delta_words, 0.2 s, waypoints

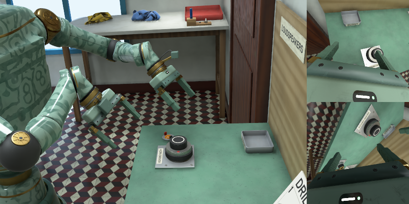R -126 537 958, 64 77 -7, 58 -42 70, 110. L 64 534 1132, 61 72 -34, -49 0 -87, 110. Base. Camera 1490, -3 43 90, 100 7 0

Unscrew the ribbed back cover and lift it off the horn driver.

R right 0 L right 0 B524488534
